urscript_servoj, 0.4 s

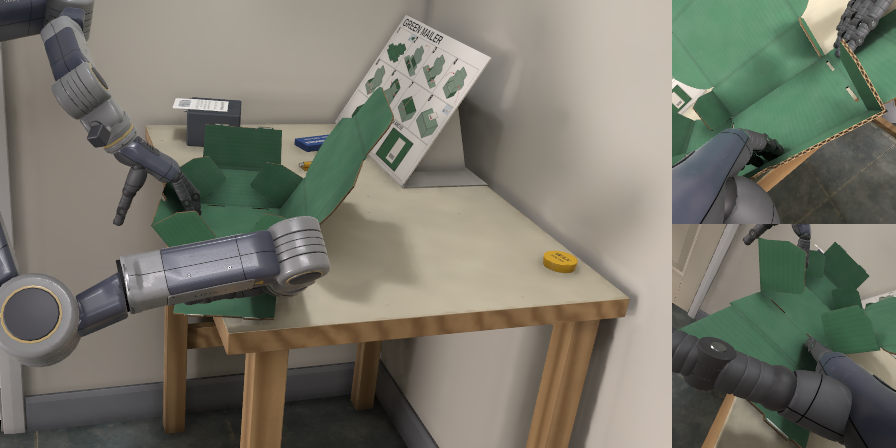R joints 57 52 -55 65 86 -91 -80, 510 -295 771, 5 14 -99, 23 96 15, 96, tips 122 1 32, 21 148 91, 6 157 98, -16 145 97, -40 123 85. L joints 21 88 -104 111 45 -73 88, 434 0 818, 0 0 -100, -97 23 0, 96, tips 15 12 123, 21 -106 124, 4 -109 126, -13 -107 121, -28 -104 102. Torso joints 470. Base. Camera 99 -1253 1389, 43 81 -40, 90 -43 9
servoj([0.9885, 0.9112, -0.9640, 1.1422, 1.5058, -1.5908, -1.3943]) # right
rq_move(0) # right
set_thumb([0.122, 0.001, 0.032]) # right
set_index([0.021, 0.148, 0.091]) # right
set_middle([0.006, 0.157, 0.098]) # right
set_ring([-0.016, 0.145, 0.097]) # right
set_little([-0.040, 0.123, 0.085]) # right
servoj([0.3611, 1.5383, -1.8104, 1.9432, 0.7889, -1.2791, 1.5400]) # left
rq_move(0) # left
set_thumb([0.015, 0.012, 0.123]) # left
set_index([0.021, -0.106, 0.124]) # left
set_middle([0.004, -0.109, 0.126]) # left
set_ring([-0.013, -0.107, 0.121]) # left
set_little([-0.028, -0.104, 0.102]) # left
set_torso([0.470])
set_base([0.000, 0.000, 0.0000])

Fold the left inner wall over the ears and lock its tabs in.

servoj([0.8942, 0.9828, -0.9674, 1.0087, 1.5136, -1.6277, -1.4853]) # right
set_thumb([0.122, 0.000, 0.031]) # right
set_index([0.026, 0.146, 0.094]) # right
set_middle([0.001, 0.148, 0.108]) # right
set_ring([-0.019, 0.141, 0.102]) # right
servoj([0.3432, 1.5239, -1.8077, 1.9839, 0.7900, -1.3243, 1.5777]) # left
set_index([0.021, -0.105, 0.124]) # left
set_middle([0.004, -0.101, 0.127]) # left
set_ring([-0.013, -0.107, 0.122]) # left
set_little([-0.029, -0.104, 0.102]) # left
